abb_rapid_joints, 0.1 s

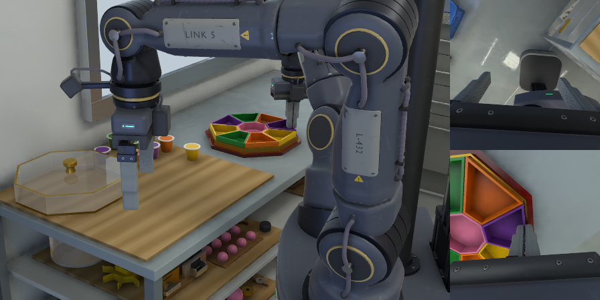R joints 50 25 -39 87 16 54 -16, 146 -661 41, 0 0 -100, -97 -25 0, 2. L joints -23 6 -6 96 -19 84 20, 386 198 265, 0 0 -100, 0 -100 0, 110. Torso joints 508. Base. Camera 202 1103 705, 6 -92 -39, -100 -7 2
T_ROB_R: MoveAbsJ [50.5,24.8,-38.6,86.9,16.2,54.0,-15.6], vmax, fine, tool0;
T_ROB_R: g_MoveTo 1.8;
T_ROB_L: MoveAbsJ [-23.1,6.0,-6.3,96.0,-18.6,84.4,19.7], vmax, fine, tool0;
T_ROB_L: g_MoveTo 110.0;
Set_torso [507.5];
Set_base [0.0,0.0,0.0];

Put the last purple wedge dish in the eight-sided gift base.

T_ROB_R: MoveAbsJ [50.7,25.1,-38.4,87.0,16.5,53.6,-15.8], vmax, fine, tool0;
T_ROB_R: g_MoveTo 0.0;
Set_base [0.0,-0.1,0.0];
